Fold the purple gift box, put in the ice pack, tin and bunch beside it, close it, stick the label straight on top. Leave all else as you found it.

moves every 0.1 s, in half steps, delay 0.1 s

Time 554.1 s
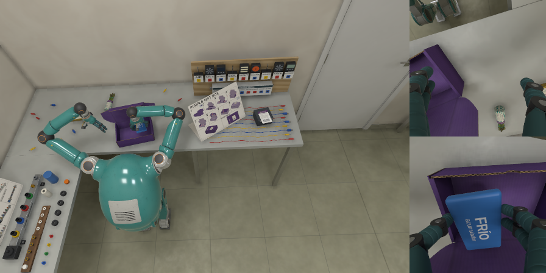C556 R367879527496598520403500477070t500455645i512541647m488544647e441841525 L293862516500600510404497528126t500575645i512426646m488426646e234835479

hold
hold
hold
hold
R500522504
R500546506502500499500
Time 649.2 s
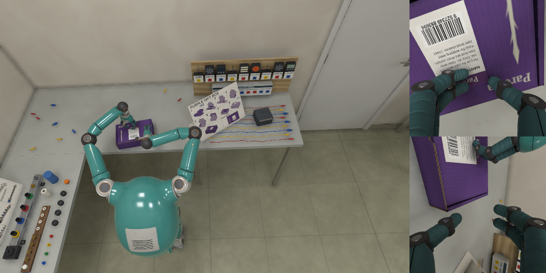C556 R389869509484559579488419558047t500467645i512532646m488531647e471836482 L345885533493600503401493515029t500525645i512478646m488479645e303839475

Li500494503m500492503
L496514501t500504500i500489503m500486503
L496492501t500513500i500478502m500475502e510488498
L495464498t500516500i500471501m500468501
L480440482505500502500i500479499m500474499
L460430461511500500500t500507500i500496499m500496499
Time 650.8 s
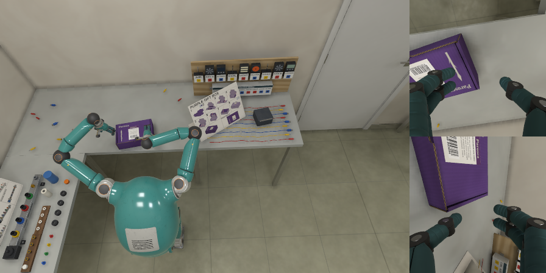C556 R389869510484559579488419558047t500467645i512532646m488531647e471836482 L316863506495597525401491515066t500542646i512459647m488458647e270836443

hold
L500500500
hold
hold
hold
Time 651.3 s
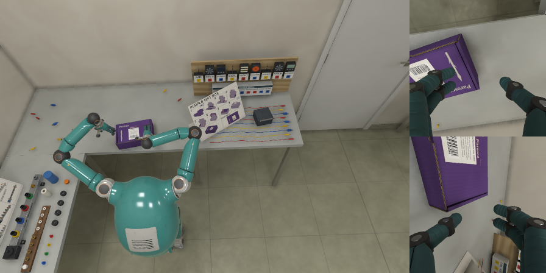C556 R389869510484559579488419558047t500467645i512532646m488531647e471836482 L316863506495597525401491515066t500542646i512459647m488458647e271836444

hold
hold
hold
hold
hold
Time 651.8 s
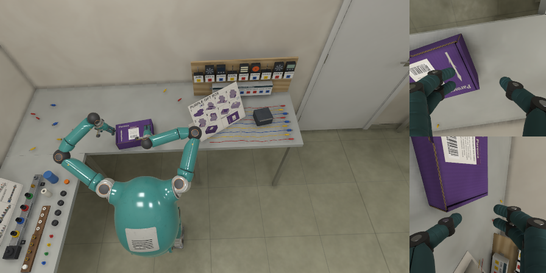C556 R389869510484559579488419558047t500467645i512532646m488531647e471836482 L316863506495597525401491515066t500542646i512459647m488458647e271836444

done
